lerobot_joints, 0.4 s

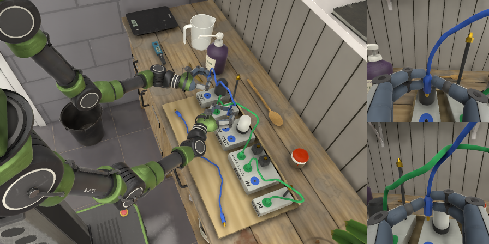R joints -26 19 49 130 -32 -51, 703 91 183, 98 18 7, 17 -98 8, 10, tips 0 -14 129, 12 13 131, -12 13 131. L joints 19 9 67 94 -59 -15, 702 291 183, 100 1 -4, 0 -100 -5, 9, tips 0 13 129, 12 -12 130, -12 -13 131. Torso joints 818. Base. Camera 259 -512 1099, 21 54 -81, 94 -35 2
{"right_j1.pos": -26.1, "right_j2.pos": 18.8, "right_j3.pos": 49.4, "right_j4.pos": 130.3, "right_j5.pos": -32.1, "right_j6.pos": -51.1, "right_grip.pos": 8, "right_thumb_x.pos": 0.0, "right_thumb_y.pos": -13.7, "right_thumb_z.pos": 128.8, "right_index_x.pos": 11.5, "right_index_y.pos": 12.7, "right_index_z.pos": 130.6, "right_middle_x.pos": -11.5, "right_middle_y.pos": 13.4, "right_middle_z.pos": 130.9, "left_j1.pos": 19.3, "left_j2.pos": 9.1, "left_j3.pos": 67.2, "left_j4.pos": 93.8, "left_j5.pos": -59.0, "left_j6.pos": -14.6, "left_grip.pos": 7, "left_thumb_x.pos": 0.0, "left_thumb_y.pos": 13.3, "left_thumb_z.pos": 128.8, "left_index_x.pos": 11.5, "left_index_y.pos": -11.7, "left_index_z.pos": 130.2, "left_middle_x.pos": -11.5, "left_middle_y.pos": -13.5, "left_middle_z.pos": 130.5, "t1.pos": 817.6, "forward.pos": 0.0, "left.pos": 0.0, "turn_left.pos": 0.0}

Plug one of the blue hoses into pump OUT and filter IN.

{"right_j1.pos": -26.1, "right_j2.pos": 19.3, "right_j3.pos": 47.8, "right_j4.pos": 131.4, "right_j5.pos": -32.7, "right_j6.pos": -52.5, "right_grip.pos": 0, "right_thumb_x.pos": 0.0, "right_thumb_y.pos": -10.3, "right_thumb_z.pos": 127.4, "right_index_x.pos": 11.5, "right_index_y.pos": 8.6, "right_index_z.pos": 128.6, "right_middle_x.pos": -11.5, "right_middle_y.pos": 9.5, "right_middle_z.pos": 128.9, "left_j1.pos": 19.1, "left_j2.pos": 9.3, "left_j3.pos": 66.3, "left_j4.pos": 94.2, "left_j5.pos": -58.9, "left_j6.pos": -15.3, "left_grip.pos": 0, "left_thumb_x.pos": 0.0, "left_thumb_y.pos": 8.8, "left_thumb_z.pos": 126.1, "left_index_x.pos": 11.5, "left_index_y.pos": -8.4, "left_index_z.pos": 128.7, "left_middle_x.pos": -11.5, "left_middle_y.pos": -8.5, "left_middle_z.pos": 128.5, "t1.pos": 808.3, "forward.pos": 0.1, "left.pos": 0.0, "turn_left.pos": 0.0}
